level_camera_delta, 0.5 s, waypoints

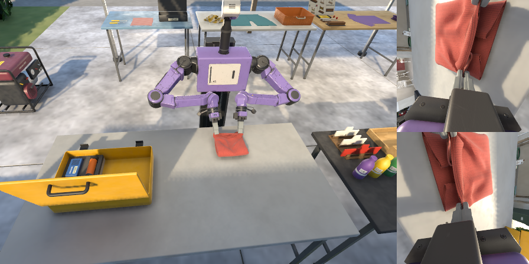R 139 948 967, 17 74 -65, 8 -67 -74, 4. L 288 947 981, -4 74 -68, -8 67 74, 4. Base. Camera 999, 2 70 71, 100 -3 0

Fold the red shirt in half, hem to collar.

R500500500500500500496 L500500500500500500496 B500500500
